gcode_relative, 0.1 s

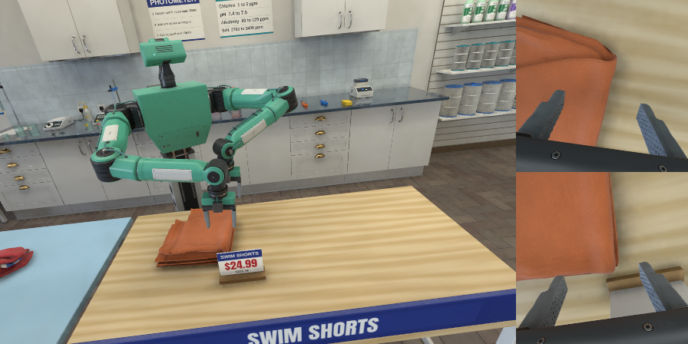R 676 -45 155, -2 -6 -100, 48 88 -6, 82. L 508 59 160, -2 -4 -100, 48 88 -5, 82. Base. Camera 1460 -276 741, -80 41 -44, 49 87 -8

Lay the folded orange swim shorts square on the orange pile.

T1 G91 G1 X-2.4 Y-1.9 Z12.7 A0.2 B0.0 C0.0 S85.2
T2 G91 G1 X-5.8 Y-2.3 Z14.3 A0.2 B-0.1 C0.0 S85.4
